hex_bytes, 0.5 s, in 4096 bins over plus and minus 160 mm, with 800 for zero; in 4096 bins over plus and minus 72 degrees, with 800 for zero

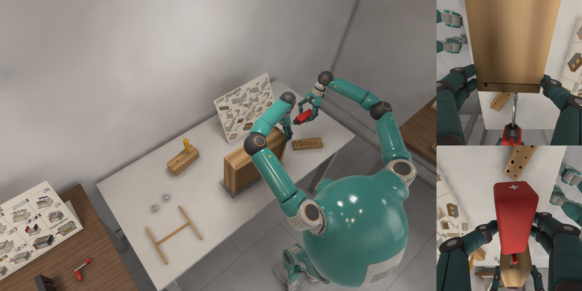R 451 1133 1044, -27 95 -19, 61 1 -80, 34, tips 0 -21 142, 12 30 148, -12 30 148. L 298 1124 916, -1 100 -1, -56 0 83, 88, tips 0 53 146, 12 -52 147, -12 -52 146. Base. Camera 1403, -1 80 60, 100 2 0

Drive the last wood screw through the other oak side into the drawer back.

7D57F7803800800800D898008008008008008008008008008008008008008008006B2800800800800800800800800800800800800
